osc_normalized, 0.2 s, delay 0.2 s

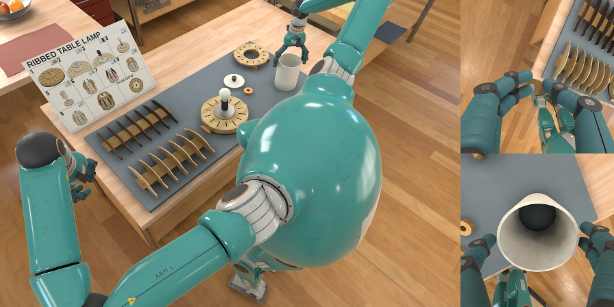R 255 -590 139, -1 0 -100, -70 -71 1, 114, tips 0 -66 145, 12 65 147, -12 64 147. L 428 335 296, 21 -19 -96, 10 -97 22, 12, tips 0 15 146, 12 -14 147, -12 -14 147. Base. Camera -58 484 953, 28 -51 -81, -86 -51 2

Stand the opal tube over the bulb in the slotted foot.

[-0.001, 0.000, -0.003, 0.000, 0.000, 0.000, -0.59, 0.000, 0.016, 0.001, 0.000, -0.024, 0.000, 0.000, -0.023, 0.000, 0.000, 0.000, 0.000, 0.000, 0.000, 0.000, 0.81, 0.000, 0.000, 0.000, 0.000, 0.000, 0.000, 0.000, 0.000, 0.000, 0.000, 0.000, 0.000]
